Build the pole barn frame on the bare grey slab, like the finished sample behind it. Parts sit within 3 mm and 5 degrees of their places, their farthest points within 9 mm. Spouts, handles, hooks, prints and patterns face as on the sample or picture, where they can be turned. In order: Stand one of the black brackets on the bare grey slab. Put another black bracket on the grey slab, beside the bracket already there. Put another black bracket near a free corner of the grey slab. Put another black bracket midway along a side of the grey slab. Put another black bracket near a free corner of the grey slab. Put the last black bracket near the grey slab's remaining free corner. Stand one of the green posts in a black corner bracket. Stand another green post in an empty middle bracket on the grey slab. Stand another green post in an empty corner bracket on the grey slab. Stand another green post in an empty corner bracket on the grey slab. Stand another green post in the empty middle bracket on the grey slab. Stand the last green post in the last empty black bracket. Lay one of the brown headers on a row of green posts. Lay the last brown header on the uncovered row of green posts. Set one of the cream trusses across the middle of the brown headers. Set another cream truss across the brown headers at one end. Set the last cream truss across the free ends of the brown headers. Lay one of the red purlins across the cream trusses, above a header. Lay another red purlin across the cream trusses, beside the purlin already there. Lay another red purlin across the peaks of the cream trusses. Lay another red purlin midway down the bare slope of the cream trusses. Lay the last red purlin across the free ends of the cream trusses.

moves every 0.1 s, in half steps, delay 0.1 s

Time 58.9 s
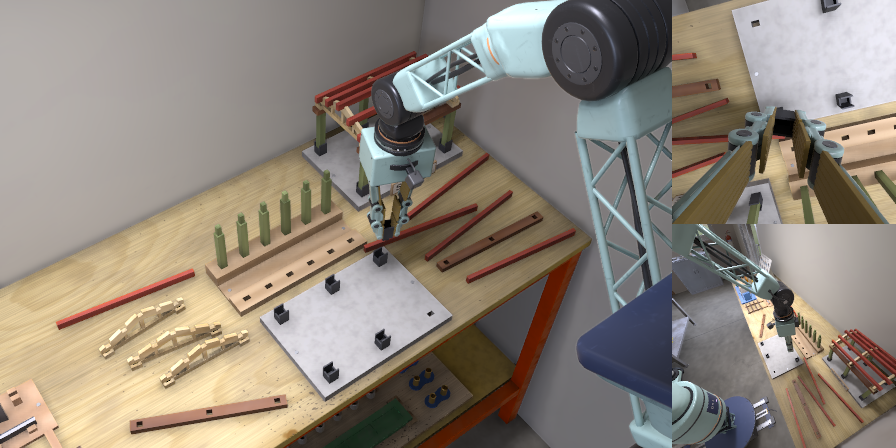C549 R536805515499600502405499468022e584637445

R573536427497468498500
R569546429498470496500
R564558433496474495500
R557566442498478496500
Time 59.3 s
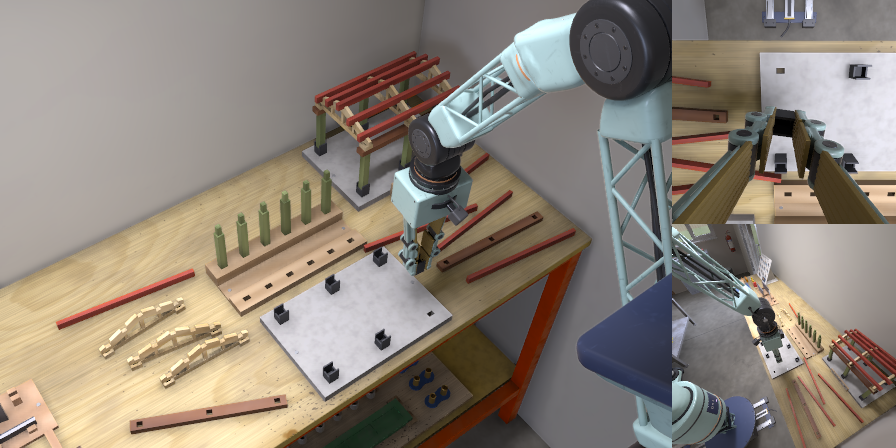C549 R550815500499600501415500448022e588634442

R541570461497482498500
R523564475497490498500
R511548488498496499500
R504530495
